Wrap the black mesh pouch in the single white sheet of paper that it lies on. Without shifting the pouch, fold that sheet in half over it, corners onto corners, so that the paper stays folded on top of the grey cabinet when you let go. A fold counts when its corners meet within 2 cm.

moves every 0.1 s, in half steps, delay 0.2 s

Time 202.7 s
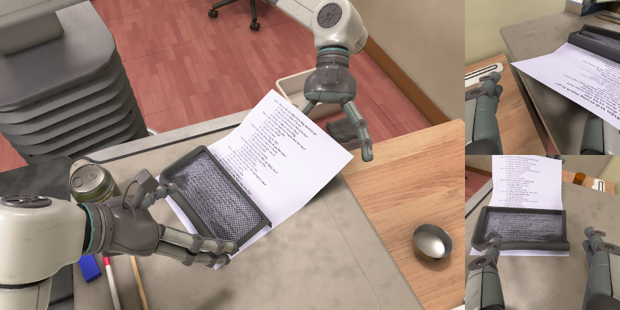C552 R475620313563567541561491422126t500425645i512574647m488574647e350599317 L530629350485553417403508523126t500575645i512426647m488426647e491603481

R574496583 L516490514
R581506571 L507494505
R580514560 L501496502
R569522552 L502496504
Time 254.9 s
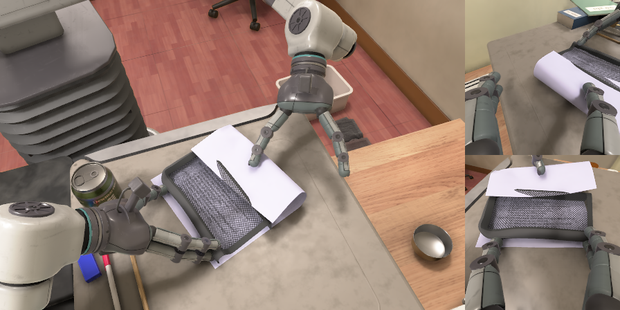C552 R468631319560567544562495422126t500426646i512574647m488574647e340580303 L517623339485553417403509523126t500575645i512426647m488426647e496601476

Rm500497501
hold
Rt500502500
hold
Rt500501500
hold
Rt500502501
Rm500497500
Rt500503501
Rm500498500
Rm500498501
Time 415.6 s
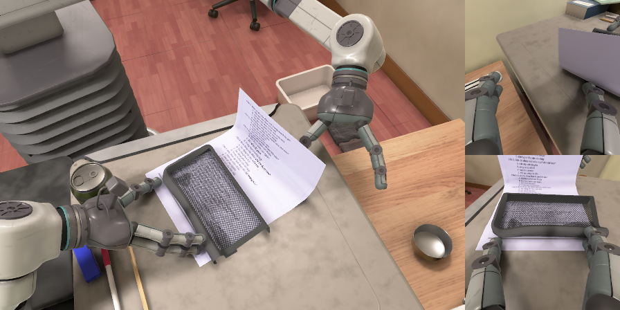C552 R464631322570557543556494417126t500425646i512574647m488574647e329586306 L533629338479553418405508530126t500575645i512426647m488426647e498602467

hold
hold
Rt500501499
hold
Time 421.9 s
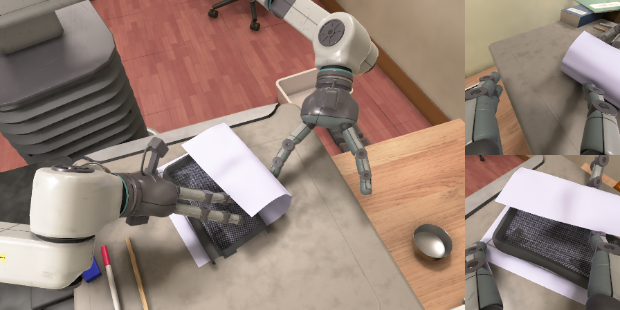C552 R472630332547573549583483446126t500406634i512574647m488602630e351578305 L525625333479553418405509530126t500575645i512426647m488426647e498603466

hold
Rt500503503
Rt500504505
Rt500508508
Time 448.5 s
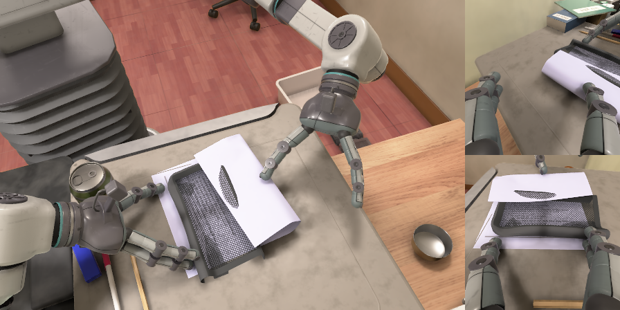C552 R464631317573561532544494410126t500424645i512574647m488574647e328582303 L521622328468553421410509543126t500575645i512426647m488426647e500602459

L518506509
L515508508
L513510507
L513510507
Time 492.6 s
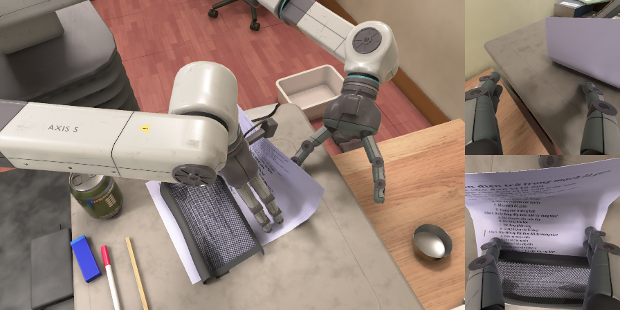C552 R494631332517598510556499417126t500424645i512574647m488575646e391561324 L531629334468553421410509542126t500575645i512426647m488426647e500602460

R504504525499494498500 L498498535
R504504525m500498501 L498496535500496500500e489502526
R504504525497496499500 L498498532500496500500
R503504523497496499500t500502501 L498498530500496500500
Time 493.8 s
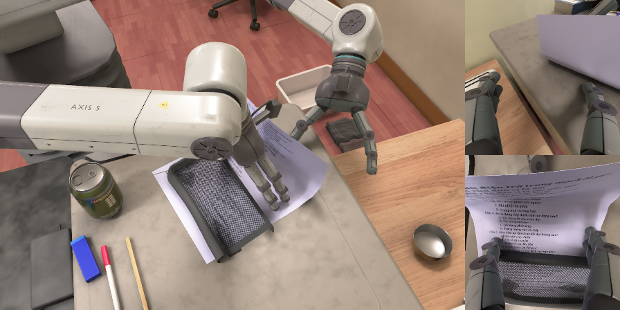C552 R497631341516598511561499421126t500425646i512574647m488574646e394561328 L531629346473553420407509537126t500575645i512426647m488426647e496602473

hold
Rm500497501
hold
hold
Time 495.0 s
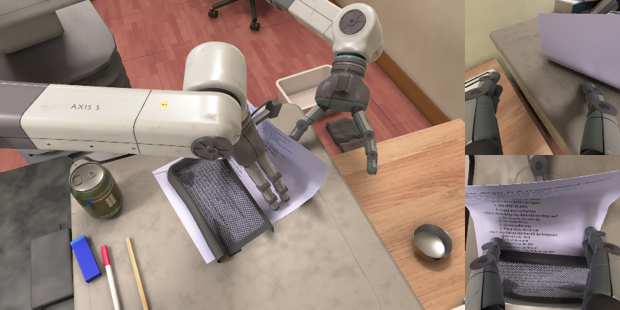C552 R497631341516598510561498421126t500425646i512574647m488574647e394561328 L531629347473553420407509537126t500575645i512426647m488426647e496602473

R496484502 L502496495500486500500
R496472502500500496500m500499500 L500496491
R492452497506498490500t500499500m500502499 L497496490
R485440492511498486500t500499499
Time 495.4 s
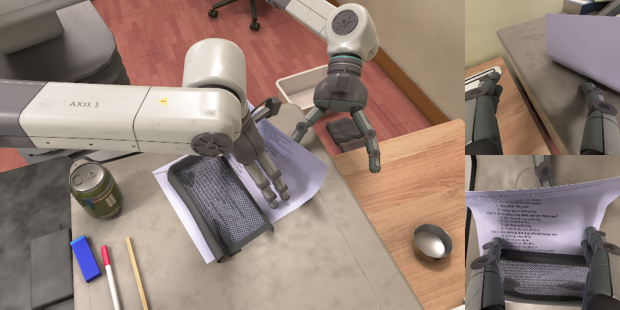C552 R497629341516598510561498421126t500426646i512574647m488572648e393561327 L532629346480553418405508529126t500575645i512426647m488426647e495602475

R477448485511492483500 L496498497
R472466485511488483500
R469478484511486483500
R469482482511484483500
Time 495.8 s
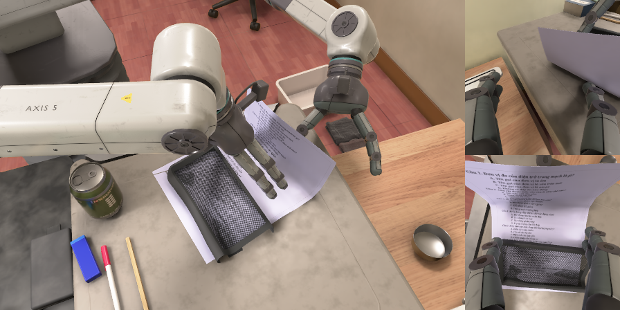C552 R494620339526595517564497423126t500425646i512574647m488573647e386559319 L532629344480553418405509529126t500575645i512426647m488426647e496602474

R460494482512484480500
R452506480513486478500
R444512479515486477500
R444512479515486477500
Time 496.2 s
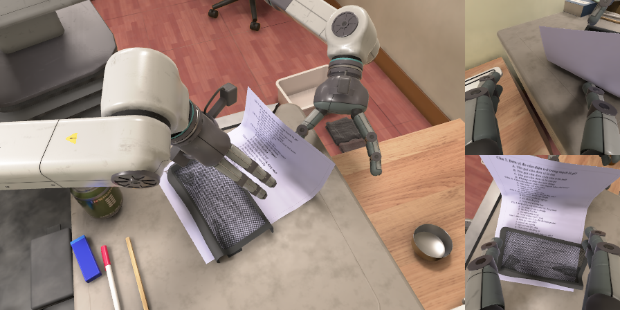C552 R487617336535589528571494430126t500425645i512574647m488574647e375563311 L532629344480553418405508529126t500575645i512426647m488426647e496602474

R444512479515484477500
R448512482513486478500
R467506488509492487500
R487502496504496495500
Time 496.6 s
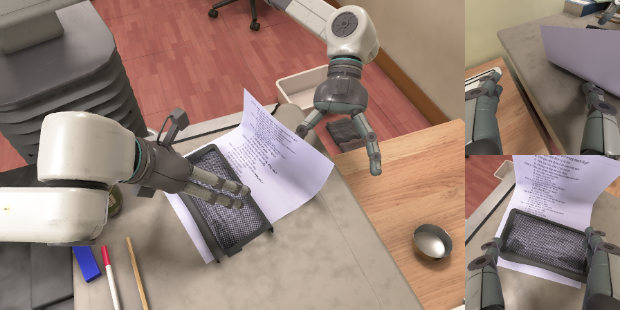C552 R477620332546579541577488437126t500425645i512574647m488574647e357574305 L532629344480553418405508529126t500575645i512426647m488426647e496602474

hold
hold
hold
hold
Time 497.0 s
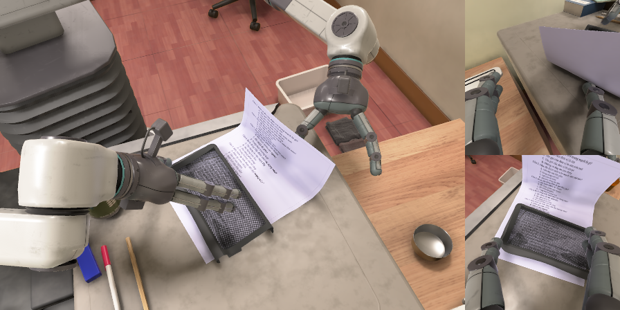C552 R474621331548576544578487439126t500425645i512574647m488574647e352578305 L532630344480553418405508529126t500575645i512426647m488426647e496602474

hold
hold
hold
hold
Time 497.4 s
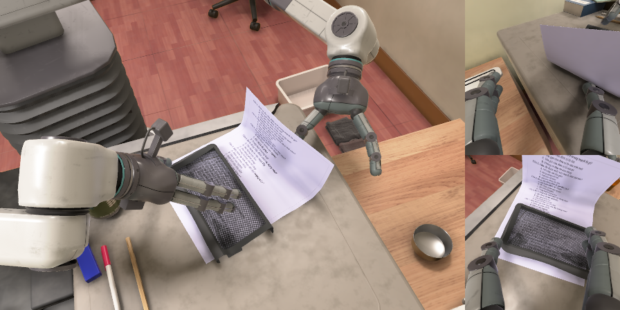C552 R474621331548576544578487439126t500425645i512574647m488574647e352578305 L532629344480553418405508529126t500575645i512426647m488426647e496602474

hold
Rt500496498i500504498m500504498
Rt500487492i500513493m500514493
Rt500479486i500522487m500523487
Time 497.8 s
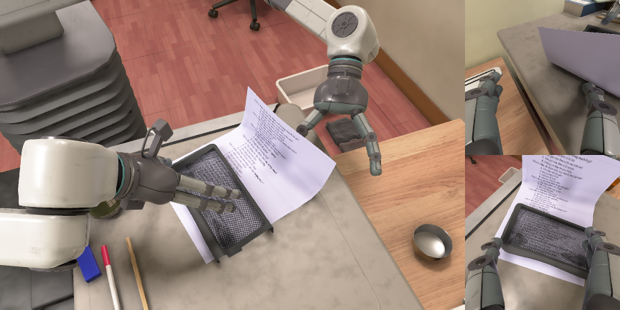C552 R474621331548576544578487438126t500425645i512574647m488574647e352578305 L532629344480553418405508529126t500575645i512426647m488426647e496602474

Rt500477483i500524484m500524484
Rt500484487
hold
Rm500504497
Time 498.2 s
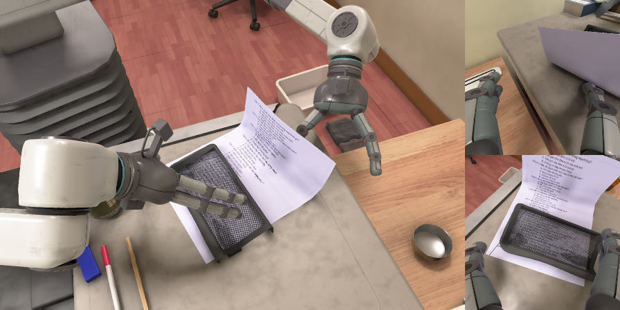C552 R474621331548576544578487438126t500403631i512597634m488596634e352578305 L532629344480553418405508529126t500575645i512426647m488426647e496602474

hold
R499500503
R501516506500496496500
R503536510498490492500
R503544510500488491500
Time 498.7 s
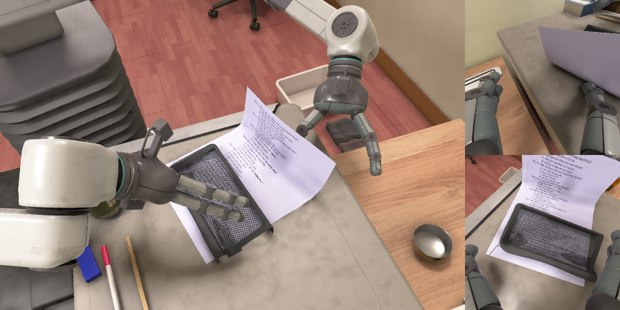C552 R474621331548576544578487438126t500398626i512602629m488603629e352578305 L532629344480553418405508529126t500575645i512426647m488426647e496602474

R502536508501492493500
R499522503
R499512503501498497500
R498506501
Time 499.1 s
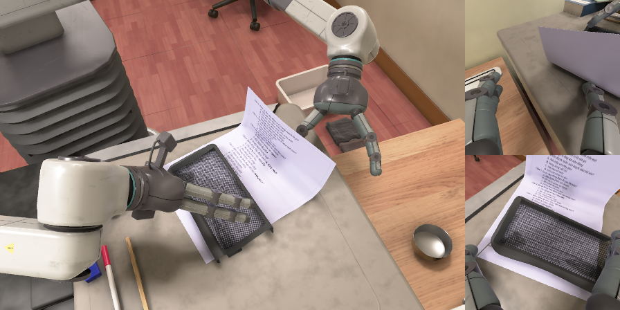C552 R475629332549573547581483444126t500398626i512602629m488603629e353583308 L532630344480553418405508529126t500575645i512426647m488426647e496602474

R496504502499500498500
hold
R496504502
hold
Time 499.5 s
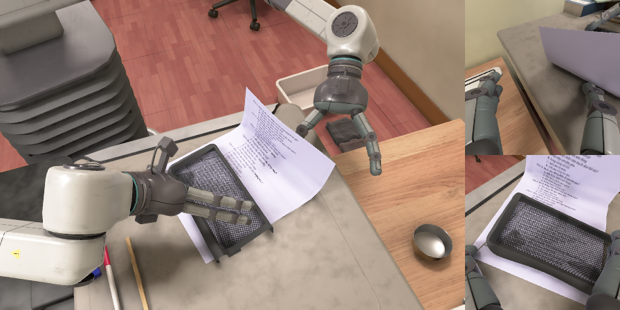C552 R476631332549573548581483444126t500398625i512602629m488603629e353584308 L532629344480553418405509529126t500575645i512426647m488426647e496602474

R496504502
hold
hold
hold
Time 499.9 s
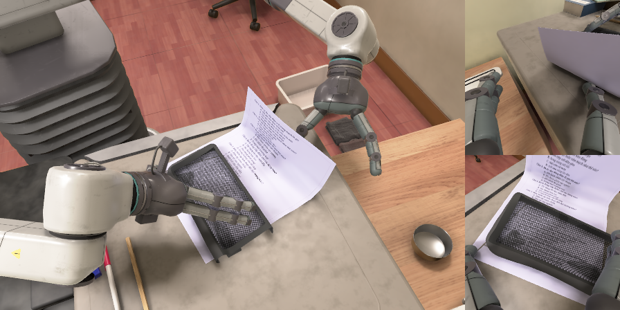C552 R476631332549573548581483444126t500398625i512602629m488603629e353584308 L532630344480553418405508529126t500575645i512426647m488426647e496602474

hold
hold
hold
hold
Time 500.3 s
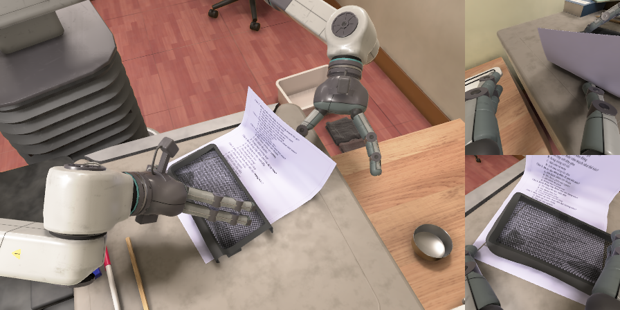C552 R476631332548573548581483444126t500398625i512602629m488603629e353584308 L532630344480553418405508529126t500575645i512426647m488426647e496602474

R496504502497498499500t500501501 L495496498
R497504504499496498500 L492496497
R500502504499496498500 L488496495
R499502503498496496500 L486496494
R497502504 L485496492
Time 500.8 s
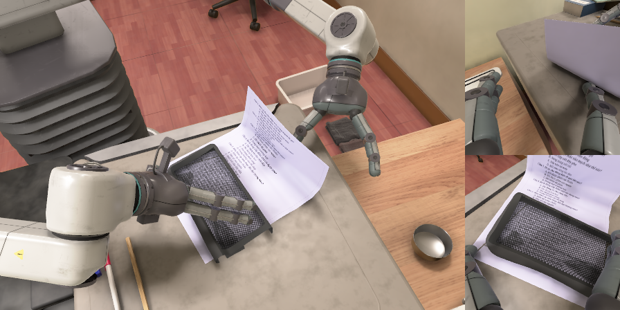C552 R476631333547573550582484445126t500398625i512602629m488603629e354584309 L532629344480553418405509529126t500575645i512426647m488426647e496602474

L486494494
L486494494
L488494495
L488494495
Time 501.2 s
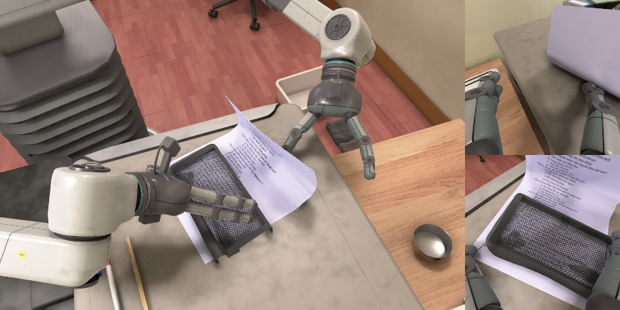C552 R476631333546573550583484446126t500398625i512602629m488603629e355584309 L529629342480553418405508529126t500575645i512426647m488426647e495602473

Rt500502501 L488492495
L489490497
L492490497
hold
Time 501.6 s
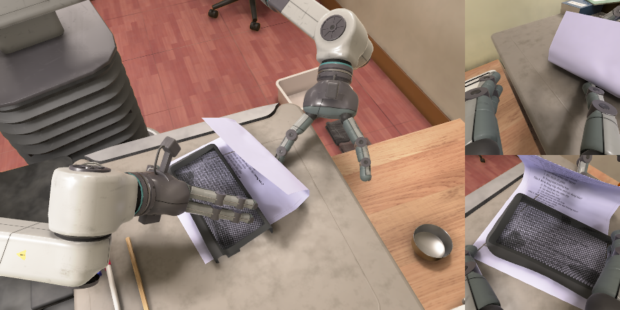C552 R476631333546573550583484446126t500398625i512602629m488603629e355584309 L527629341480553418405508529126t500575645i512426647m488426647e495602473

L497496499
hold
hold
Rt500500501
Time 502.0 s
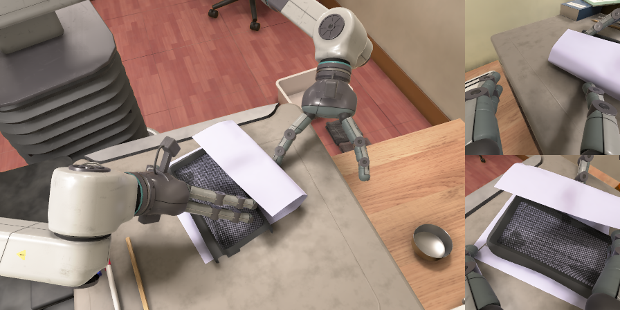C552 R476631333546573550583485446126t500398626i512602629m488603629e355584309 L526628341480553418405509529126t500575645i512426647m488426647e496602473

hold
hold
hold
R496502502
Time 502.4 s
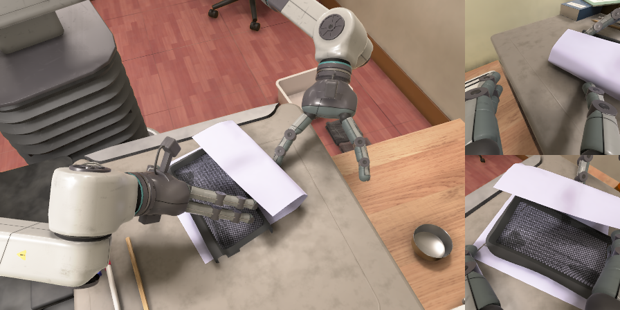C552 R476631333546573550583484446126t500398625i512602629m488603629e355584309 L527628341480553418405508529126t500575645i512426647m488426647e496602473

hold
hold
Rt500502501
hold
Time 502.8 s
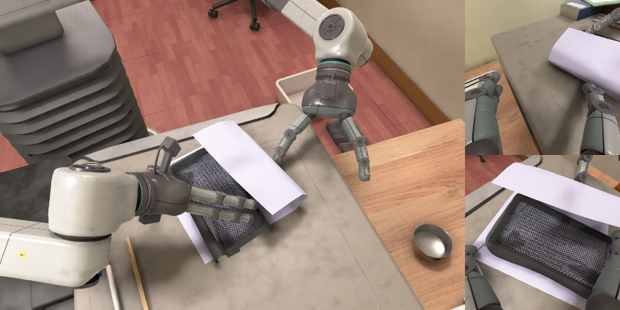C552 R476631333546573550583484446126t500397626i512602629m488603629e355584309 L526628341480553418405508529126t500575645i512426647m488426647e496602473

hold
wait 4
L503496496
L505496493
L509496487
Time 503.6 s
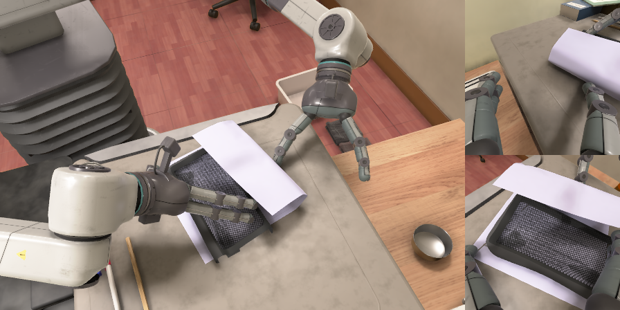C552 R476631333546573550583484446126t500398625i512602629m488603629e355584309 L526628341480553418405508529126t500575645i512426647m488426647e496602473

L510498484
L511496483
L510498484
L507494483
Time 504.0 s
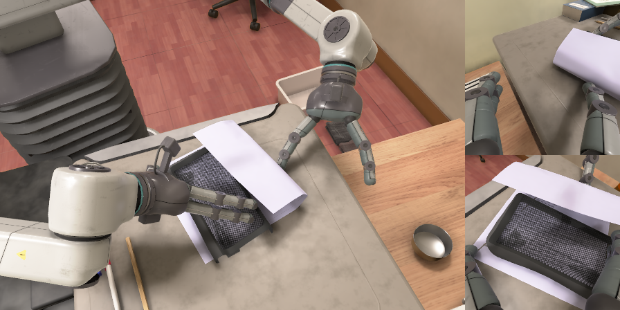C552 R476631333546573550583484446126t500398625i512602629m488603629e355584309 L529628338480553418405509529126t500575645i512426647m488426647e497602470

L503496487
L500494491
L495494494
L493490495
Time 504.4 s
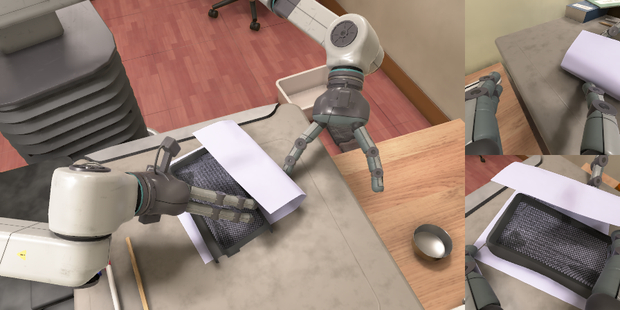C552 R476631333546573550583484446126t500398625i512602629m488603629e355584309 L530628335480553418405508529126t500575645i512426647m488426647e498603466

L492488497
L492488497
L492490497
hold
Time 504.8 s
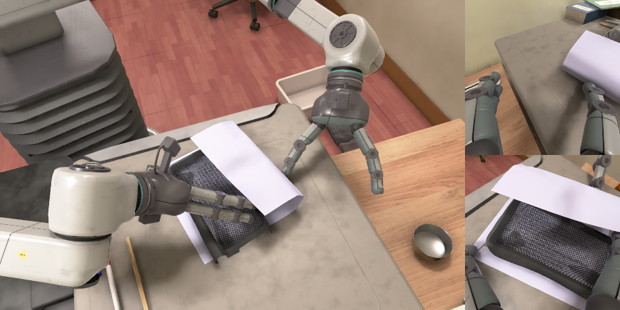C552 R476631333546573550583484446126t500398625i512602629m488603629e355584309 L530627334480553418405508529126t500575645i512426647m488426647e498602466

hold
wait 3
R496502500496502497500 L495492498
R495502498498504496500 L491488496
R494502496498506496500 L488486495
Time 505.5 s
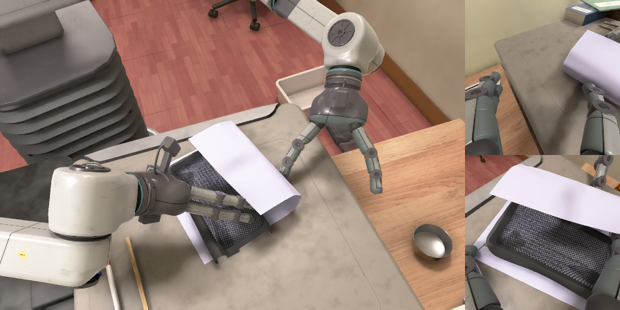C552 R476631333546573550583484446126t500398625i512602629m488603629e355584309 L529626333480553418405509529126t500575645i512426647m488426647e499602466

R493502495498508496500 L488490495
R493502495496508497500 L489490497
R494502496498508496500 L489490497
R494502496499508498500 L489490497
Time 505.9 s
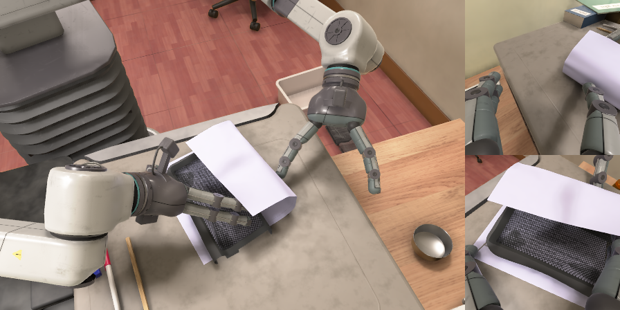C552 R475631332548573548581484443126t500398625i512602629m488603629e353584308 L527624332480553418405508529126t500575645i512426647m488426647e499602465

R493502495499508498500 L488490495
R493502495496508497500t500501501 L488490495
R493502495498510496500 L488490495
R493502495498510496500 L488492495
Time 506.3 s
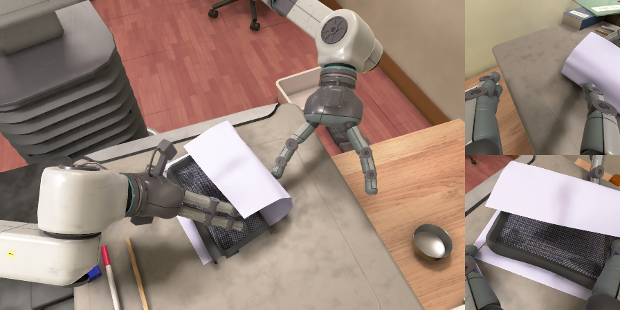C552 R475631331550573546578485439126t500398626i512602629m488603629e351584308 L526623331480553418405509529126t500575645i512426647m488426647e499601465

R493502495498508496500 L488492495
R493502495496508497500 L488492495
R493502495496508497500 L491494496
L492496497
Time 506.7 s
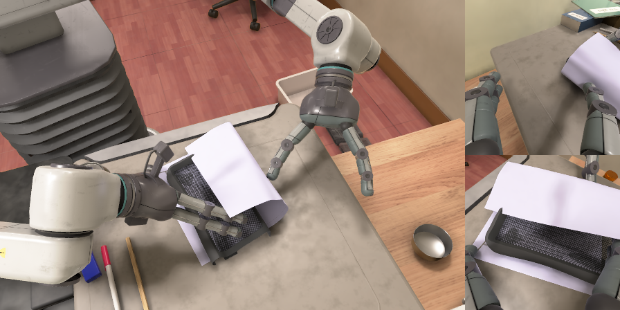C552 R474631330553573543574484435126t500398625i512602629m488603629e348584307 L524622330480553418405508529126t500575645i512426647m488426647e500601465

R496502500
hold
L498496501
hold
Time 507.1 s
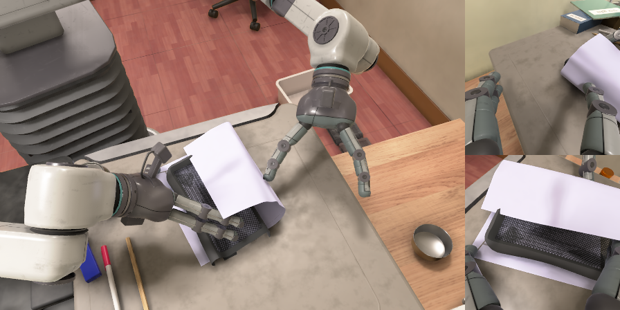C552 R473631329555573541572484432126t500398625i512602629m488603629e347584306 L522621329480553418405509529126t500575645i512426647m488426647e500601464

hold
R495502498499504498500 L495496503
R492502497499508498500 L489496505
R491502496496510497500 L488496508
R491500496496508497500 L487494509
R493502495496508497500 L487496509
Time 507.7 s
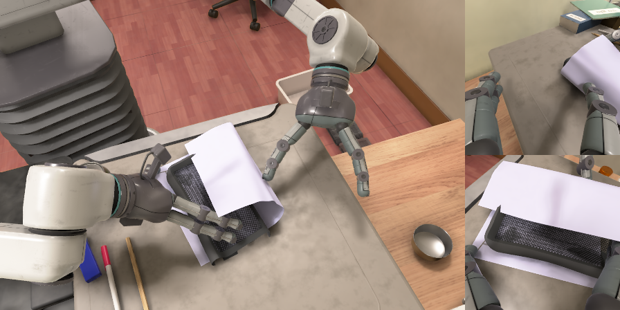C552 R473631329555573540570485430126t500398625i512602629m488603629e346584306 L522621330480553418405508529126t500575645i512426647m488426647e500601465

R494502496498508496500 L486496507
R494502496498508496500 L485494505
R494502496496506497500 L485494505
R492502497496506497500 L487498505e495506498
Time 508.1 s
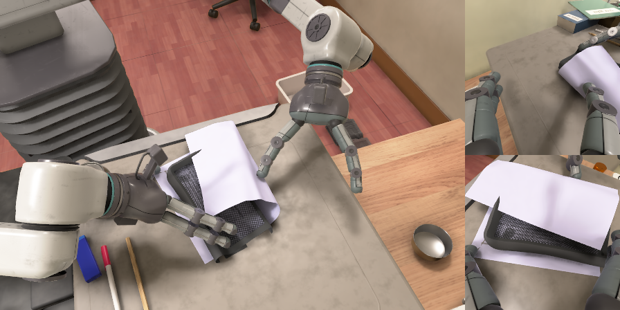C552 R472631328558573536566485426126t500398625i512602629m488603629e344584306 L520621331480553418405508529126t500575645i512426647m488426647e499601467

R492502497496506497500 L487498502e494508496
R492502497497506499500 L487496500
R495502498497506499500t500501502 L487494500
L491496500
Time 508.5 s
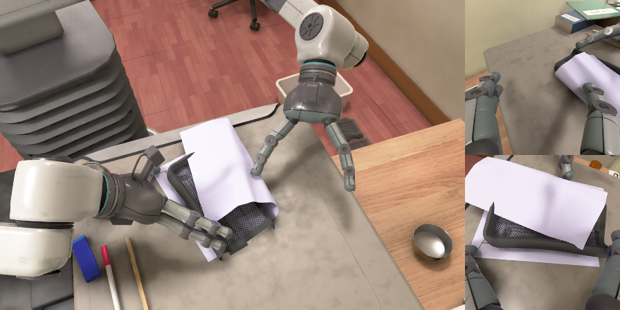C552 R471631327559573534563484424126t500398625i512602629m488603629e342583305 L517621332480553418405508529126t500575645i512426647m488426647e498601468

hold
hold
Rt500502501
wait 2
Rt500502501
hold
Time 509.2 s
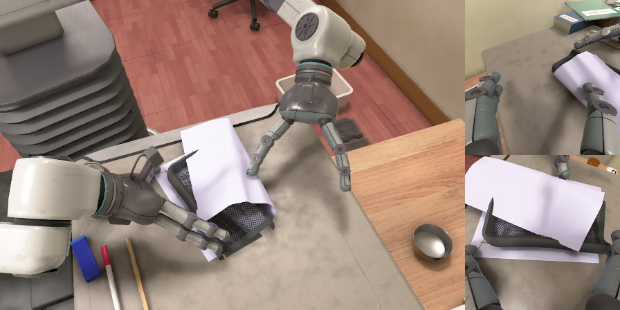C552 R471631327560573533561485422126t500398626i512602629m488603629e342583305 L516621332480553418405508529126t500575645i512426647m488426647e498601469

hold
R497502499
hold
hold
hold
hold
hold
Rt500501501
hold
hold
hold
hold
hold
hold
hold
hold
hold
hold
hold
hold
hold
hold
hold
hold
Rt500502502
hold
hold
hold
hold
hold
hold
hold
hold
hold
hold
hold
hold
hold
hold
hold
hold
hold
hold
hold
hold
Rt500503502
hold
hold
hold
hold
hold
Rt500502502
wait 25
Rt500503503
hold
hold
Rt500503502
hold
hold
hold
hold
hold
hold
hold
hold
hold
hold
hold
